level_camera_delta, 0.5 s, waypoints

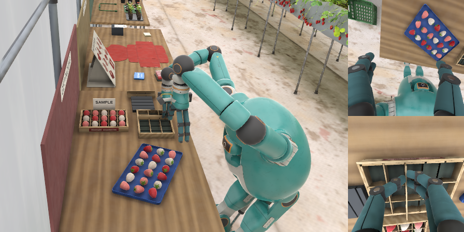R 33 971 1704, 2 100 -7, 16 -7 -98, 0, tips 0 -7 145, 12 8 146, -12 7 147. L 67 672 1099, 0 100 0, -33 0 95, 126, tips 0 75 145, 12 -74 147, -12 -74 147. Camera 1027, 4 50 87, 100 -8 0

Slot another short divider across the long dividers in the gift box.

R500516500500500500500t500516492i500489495m500486493 L500500500500500500500
